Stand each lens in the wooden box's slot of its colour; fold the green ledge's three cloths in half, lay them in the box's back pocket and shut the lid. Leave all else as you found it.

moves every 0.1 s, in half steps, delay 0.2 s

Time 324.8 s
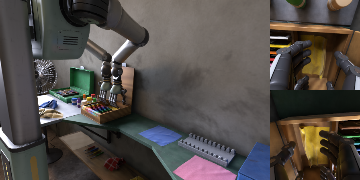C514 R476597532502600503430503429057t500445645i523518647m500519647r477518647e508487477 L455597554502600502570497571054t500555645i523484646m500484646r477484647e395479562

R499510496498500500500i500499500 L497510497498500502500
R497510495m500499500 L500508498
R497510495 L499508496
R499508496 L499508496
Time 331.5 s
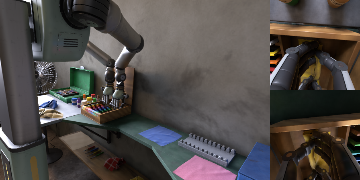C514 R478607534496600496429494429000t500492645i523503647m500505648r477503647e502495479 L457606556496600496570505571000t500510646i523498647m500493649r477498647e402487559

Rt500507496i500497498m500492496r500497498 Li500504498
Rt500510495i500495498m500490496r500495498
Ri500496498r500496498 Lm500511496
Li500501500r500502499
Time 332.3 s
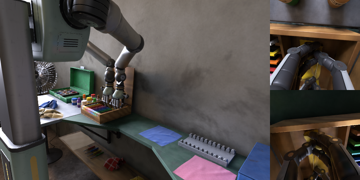C514 R478607534496600496429494429000t500494645i523496645m500507649r477496645e502495479 L457606556496600496570505571000t500505644i523503645m500491649r477502645e402487559

hold
R500496498 L500496498
R500492498 L500492498
R500490498502500500500 L500490498
R501488496 L499488496
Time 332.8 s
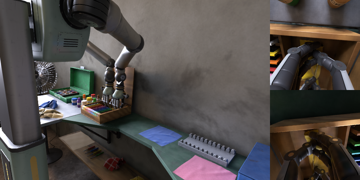C514 R478606534496600496429494429000t500495645i523496645m500507649r477496645e502494479 L457606556496600496570505571000t500504643i523503645m500492649r477502645e402486559

R501486496502500498500 L499488496502500498500
R499486496503500497500 L502486498503500497500
R497488497503500497500 L500486498503500497500
R499488496 L499486496
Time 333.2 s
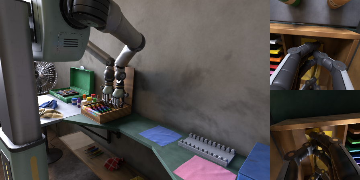C514 R478604534497600497429496429000t500496645i523496645m500508649r477496645e504493478 L457604556497600497570504571000t500504643i523503645m500492649r477503645e401485560

R502486498502500498500 L499488496502500498500
R502486498 L500488498
R500488498502500498500t500499500i500508502m500496497r500508502 L500488498502500498500t500502501i500493502m500505497r500494502
R499492496 L502490498
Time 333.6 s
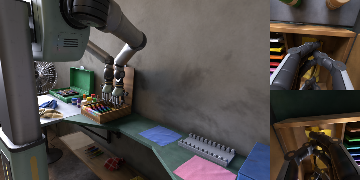C514 R478602534499600499429498429000t500496645i523496645m500508649r477496645e506491478 L456601556499600499570502571000t500504643i523503645m500492649r477503645e399484561

R499494496502500500500 L502494498502500500500t500501501
Lt500497499i500499500m500507497r500499500
Rt500504498i500500499m500494497r500499499 L499498496t500495498i500501499r500501499
Rt500505498i500498499 Lt500496498
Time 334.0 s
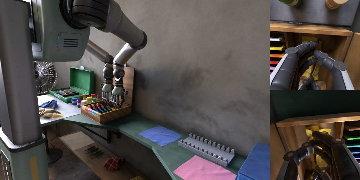C514 R478600534500600500429500429000t500494645i523503646m500508648r477503647e506490478 L457600556500600500571500571000t500505644i523497646m500492649r477497646e398483561

Rr500498499
Rt500506497m500493497r500498499 Lt500496499i500501500m500508497
Rt500505498i500499500 Lt500496498i500501500m500508496r500501500
Rr500499500 L500498498
Lt500497499m500507496r500500501
Lm500508497r500499500
Rt500504498m500493497r500501500 Lt500497499r500500499
Ri500501500 Lt500497499m500508497r500500499
hold
Ri500501500 Lr500500501
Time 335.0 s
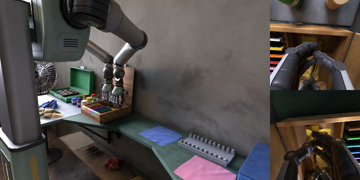C514 R478600534500600500429500429000t500495644i523501646m500508648r477502645e507490478 L457600556500600500571500571000t500504644i523499645m500491649r477499645e398483561

Rt500505498i500499500r500499500 L499498496
hold
Lt500498499i500499500
Rt500504498 Lm500507497r500499500
Rt500503498i500501500r500501500
Rt500503498 Lm500508497
Lt500497499r500501500
Rt500506498i500499500m500492497r500499500 Li500501500
hold
Lt500498499i500501500r500500499
Rt500503498i500501500m500493497r500501500 Li500499500m500507497r500499500
Rt500502499
Li500499500m500508496
Rt500504498i500499500r500499500 Lt500497499i500501500r500501500
Rt500505498i500499500m500492497r500499500 Lr500501500
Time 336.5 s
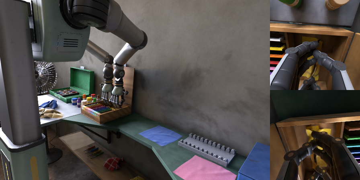C514 R478600534500600500429500429000t500495644i523502646m500508648r477502645e507490478 L456600556500600500571500571000t500504644i523498645m500491649r477498646e398483561

Lt500496499
Rt500504498m500493497 Lt500497499m500508497
Ri500501500r500501500 Lt500498499i500499500r500499500
Lt500499499m500507497
hold
Rt500504498i500499500m500492497r500499500 Lt500497499m500508497
Rt500505498 Lt500496498i500501499m500509496r500501499
Ri500499500 Lt500495498
Rt500504498m500493497r500501500 Li500501500r500501500
Rt500503499i500501500r500501500 Lt500495498i500501500r500501500
hold
Lt500497499i500500501m500509497r500500501
Rt500504498 Li500499500r500499500
Lt500498499m500508497
Lt500499500i500499500r500499500
Rr500499500 Lt500498499
Rt500504498i500499500m500492497 Lt500497498
Rt500502498i500502500m500494497r500502500 L500496498t500499499i500498500m500506497r500498500
R499494494t500491501i500512502m500505499r500512502 L497494497t500510501i500488502m500495498r500488502
R496492493t500480501i500522501m500516499r500523501 L497490495t500521502i500478502m500484500r500478502
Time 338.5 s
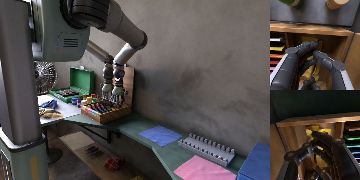C514 R478600534500600500429500429000t500496644i523502646m500509648r477501646e507490478 L456600556500600500571500571000t500504644i523499645m500491649r477499645e398483561

R496490493t500476501i500527501m500523500r500527501 L496490493t500525501i500473501m500477499r500473501
R496488493t500477500i500520500m500519499 L496490493t500523501i500480500m500481499
R496490493i500513500r500513500 L496490493i500487500r500487500
R497492495m500505499 L497492495i500494500r500494500
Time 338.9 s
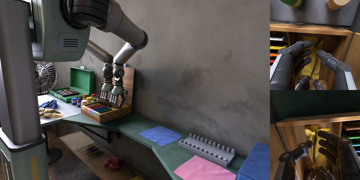C514 R478599534500600500429500429021t500482645i523519647m500520647r477519647e507490478 L456599555500600500571500571021t500518645i523481647m500479648r477481647e397482562

hold
hold
hold
hold
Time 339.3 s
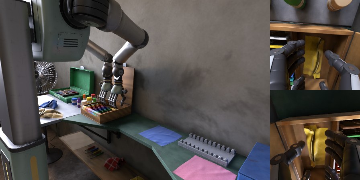C514 R477598533500600500429500429047t500467645i523532647m500532646r477532647e508489478 L455597555500600500571500571047t500533645i523469647m500468646r477469647e396481562

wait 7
Lt500509501i500502501m500502501r500502501
Li500506499m500506499r500506499
Lt500508500
Lt500507499i500506499m500506499r500506499
Lt500506499i500506499m500506499r500506499
Lt500506499i500506499m500506499r500506499
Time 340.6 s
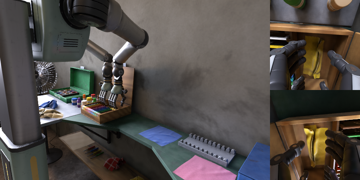C514 R477598533500600500429500429047t500467645i523532647m500532646r477532647e508489478 L455598555500600500571500571050t500540646i523473647m500473646r477473647e396481562

Li500506499m500506499r500506499
Li500506498m500506498r500506498
Li500506498m500506498r500506498
Li500506498m500505498r500506498
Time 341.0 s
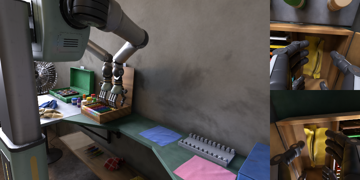C514 R477598533500600500429500429047t500467645i523532647m500532646r477532647e508489478 L455598555500600500571500571049t500546645i523479646m500479645r477479646e396481562

Li500505498m500505499r500505498
Li500505498m500504499r500505498
Rt500492500i500496500m500497500r500496500 Li500505498m500504499r500505498
Rt500490501m500497501 Li500504499m500504499r500504499
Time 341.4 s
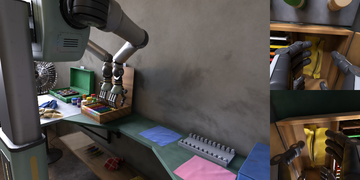C514 R477598533500600500429500429047t500467645i523532647m500532646r477532647e508489478 L455598555500600500571500571044t500547645i523485643m500485643r477486643e396481562

Ri500494499m500494499r500494499 Li500504499m500504499r500504499
Rt500491500i500494499m500494499r500494499 Li500504499m500504499r500504499
Rt500493500i500494499m500494499r500494499 Li500504499m500504499r500504499
Ri500494499m500494499r500494499 Li500504499m500504499r500504499
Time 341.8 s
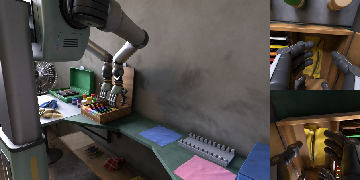C514 R477598533500600500429500429052t500459645i523528647m500529647r477528647e508489478 L455598555500600500571500571040t500547645i523490642m500489642r477490642e396481562

Ri500494499m500494499r500494499 Li500504499m500504499r500504499
Ri500494498m500494498r500494498 Li500504499m500504499r500504499
Ri500494498m500494498r500494498 Li500504499m500504499r500504499
Ri500495498m500495498r500495498 Li500504499m500504499r500504499
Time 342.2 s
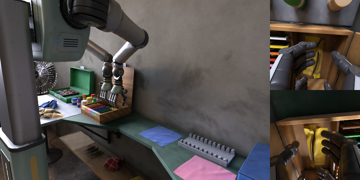C514 R477598533500600500429500429051t500453645i523521646m500522645r477522646e508489478 L455598555500600500571500571036t500547645i523495640m500494641r477495640e396481562

Ri500495498m500495498r500495498 Li500504499m500504499r500504499
Ri500495498m500495498r500495498 Li500504499m500504499r500504499
Ri500495499r500496499 Li500504498m500504498r500504498
Ri500496499m500497499r500496499 Li500504498m500504498r500504498
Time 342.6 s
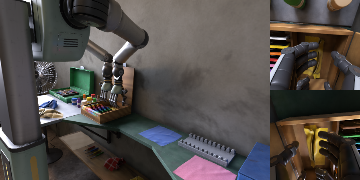C514 R477598533500600500429500429045t500453645i523515643m500516643r477515643e508489478 L455598555500600500571500571031t500547645i523499639m500498640r477499639e396481562

R501500496i500496499m500497500r500496499 L499498496m500504498
R499502496i500496499m500497500r500496499 L499500496
R499504494i500496499m500497500r500496499 L499504494
R497504495i500496499m500496499r500496499 L499506494498500502500
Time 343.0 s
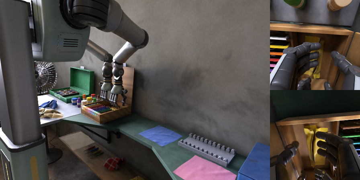C514 R477598533500600500429500429041t500453645i523510642m500512642r477511642e508489478 L455597555500600500571500571027t500547645i523503637m500503638r477503637e396481562

R497506495498500502500i500496499m500496499r500496499 L499506494
R497508495i500496499m500496499r500496499 L499506494
R497508495498498502500i500496499m500496499r500496499 L496508493
R497508495i500496499m500496499r500496499 L496508493498500502500
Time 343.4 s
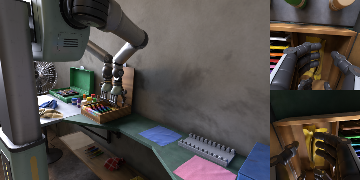C514 R476599533499600499429499429037t500453645i523506641m500508641r477506641e508490477 L455599554499600499570502571025t500547645i523504637m500504637r477504637e397482562

R497508495i500496499m500496499r500496499 L497506495
R497508497498500502500i500496499m500496499r500496499 L499506496
R499508496i500496499m500496499r500496499 L499508496
R499508496i500496498m500496498r500496498 L499508496498500500500
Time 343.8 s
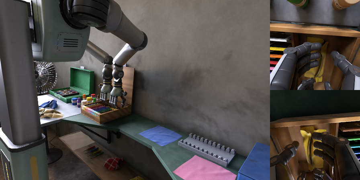C514 R476602532498600498430498429033t500453645i523501640m500503640r477502640e507491477 L454601553498600498571503571025t500547645i523504637m500504637r477504637e398483561

R499508496m500496498r500496498 L499508496
R499506496m500496499 L499506496
Rm500497499
R501500496 L500500498
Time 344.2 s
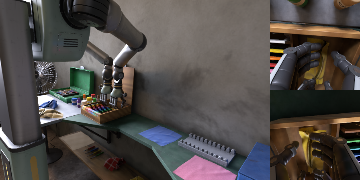C514 R475604532497600497430496429028t500453645i523497638m500499638r477497638e506493478 L454603553498600497570504571025t500547645i523504637m500504637r477504637e398485561

R502500498 L500500498500500502500
hold
hold
R499498496
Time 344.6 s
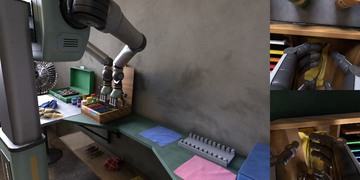C514 R475605532497600498430496429026t500453645i523496637m500496638r477496637e505493478 L454604553497600497570504571025t500547645i523504637m500504637r477504637e399485561

hold
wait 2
Li500496502m500496502r500496502
hold
Li500496502m500496502r500496502
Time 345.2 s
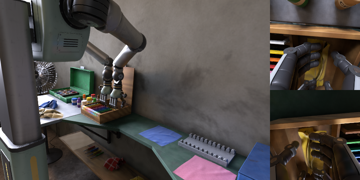C514 R475605532497600497430496429026t500453645i523496637m500496638r477496637e505493478 L454604553497600497570505571025t500547645i523504637m500504637r477504637e399485561

Li500498502m500498502r500498502
hold
Li500499501m500499501r500499501
Li500499501m500499501r500499501
Li500499501m500499501r500499501
hold
Li500499501m500499501r500499501
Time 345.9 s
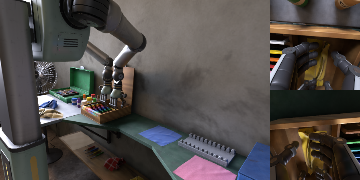C514 R475605532497600497430496429026t500453645i523496637m500496638r477496637e505493478 L454604553497600497570505571031t500547645i523499641m500499641r477499641e399485561

Li500499501m500499501r500499501
Li500499501m500499501r500499501
Ri500504502m500504502r500504502 Li500499501m500499501r500499501
Li500499501m500499501r500499501
Ri500503502r500504502 Li500499501m500499501r500499501
Ri500502502m500502502r500502502 Li500499501m500499501r500499501
Li500499501m500499501r500499501
Rr500501501 Li500499501m500499501r500499501
Ri500501501m500501501r500501501 Li500499501m500499501r500499501
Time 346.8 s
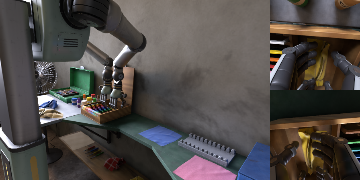C514 R475605532497600497430496429030t500453645i523501640m500500641r477500640e505493478 L454604553497600497570505571033t500547645i523497643m500497643r477497643e399485561

Ri500501501m500501501r500501501
Ri500501501
Ri500501501m500501501r500501501
Ri500501501m500501501r500501501
Ri500501501m500501501r500501501
Ri500501501m500502501r500501501
Ri500501501m500502501r500501501
R502500498i500501501r500501501
Ri500501501m500501501r500501501 L500500498502500498500
R499502496502500498500i500501501r500501501 L502504498
R500504498r500501501 L500506498503498497500
R500506498502500498500m500500501r500501501 L500504498
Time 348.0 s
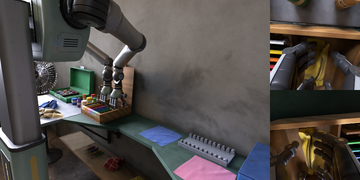C514 R476605532497600497430496429033t500453645i523503643m500504643r477503643e505494478 L454604553497600497571504571034t500547645i523496644m500496644r477496644e398486561

R502504498503500497500 L500504498503500497500
R502504498 L500504498503500497500
R502504498502502500500 L499506496502500498500
R500504498502502500500 L500504498502500498500
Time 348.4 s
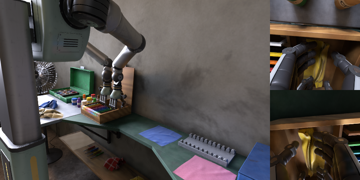C514 R475606532499600499430499429034t500453645i523504644m500504644r477504644e505494478 L454606553499600499570501571034t500547645i523496644m500496644r477496644e398486561

R500502498502500498500 L500502498
hold
hold
hold
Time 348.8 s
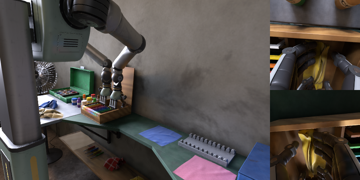C514 R476607532500600500429500429034t500453645i523504644m500504644r477504644e504495477 L454607554501600500570499571034t500547645i523496644m500496644r477496644e397487561

hold
R501500496
L500500498
R499500496
R500500498 L500500498
R500502498 L502500498
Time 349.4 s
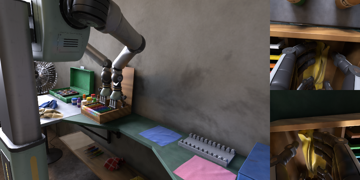C514 R476608532501600500430500429034t500453645i523504644m500504644r477504644e504495477 L454607554501600500570499571034t500547645i523496644m500496644r477496644e397487561

L501502496
R499500496
R499500496 L500500498
hold
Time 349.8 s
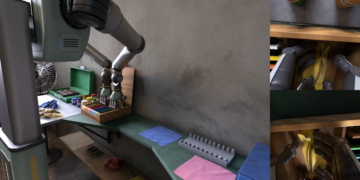C514 R476608532501600500429500429034t500453645i523504644m500504644r477504644e504495478 L454608553501600500570499571034t500547645i523496644m500496644r477496644e397488560

R502500498t500499499 Lt500501500
hold
Lt500502500
R499500496
Lt500502500
Lt500491500
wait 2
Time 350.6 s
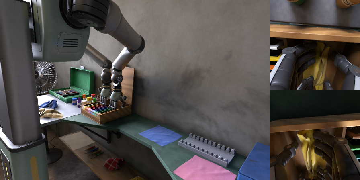C514 R476609532501600500430501429034t500452645i523504644m500504644r477504644e504496478 L454608553501600501570499571035t500548645i523496644m500496644r477496644e397488560

Rt500501500
hold
hold
hold
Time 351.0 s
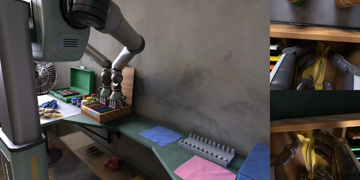C514 R476609532501600500430500429034t500452645i523504644m500504644r477504644e504496478 L454608554501600501570499571028t500541645i523496644m500496644r477496644e397488560

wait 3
Rt500509500
hold
hold
Rt500509500
Rt500508499
Rt500508499
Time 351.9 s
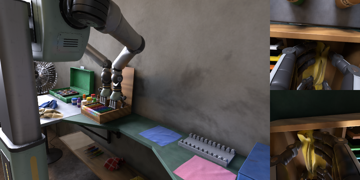C514 R476608532501600500430501429027t500459645i523504644m500504644r477504644e504496478 L454608554501600501570499571028t500541645i523496644m500496644r477496644e397488560

Rt500508499
Rt500506500
hold
Rt500504500
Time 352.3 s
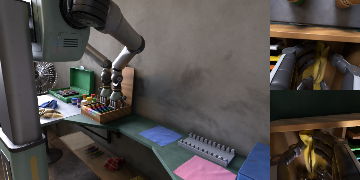C514 R476609532501600500430501429019t500467644i523504644m500504644r477504644e504496477 L454608554501600501570499571028t500541645i523496644m500496644r477496644e397488560

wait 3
L500500498
hold
L502500500
R502500498
L502500502
R502500498 L502500502
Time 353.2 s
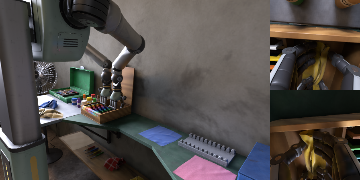C514 R476608532501600500430501429016t500470644i523504644m500504644r477504644e504496478 L454608554501600501570499571027t500540645i523496644m500496644r477496644e397488560

R502500500 L502500502
hold
R502500500 L502500502
hold
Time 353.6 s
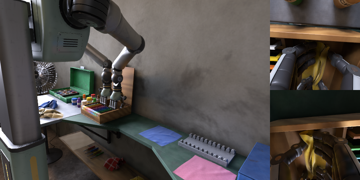C514 R476608533501600500430501429015t500471644i523504644m500504644r477504644e504496478 L455608554501600501570499571025t500538645i523496644m500496644r477496644e398488560

hold
R502500498
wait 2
L502500500
L500498498
hold
Lt500499500
hold
L502500498500500500500
